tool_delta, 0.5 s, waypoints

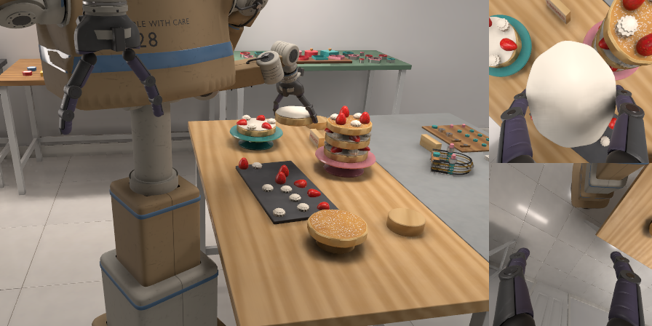R -189 222 675, 0 100 0, 78 0 63, 126, tips 0 -74 146, 0 74 147. L 180 472 1491, 22 92 32, 84 -2 -53, 126, tips 0 74 146, 0 -69 148. Base. Camera 1522, 1 40 92, 100 -3 0

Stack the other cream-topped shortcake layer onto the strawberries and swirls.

R500501500i500500500 L590329557519501459485t500494502i500509503
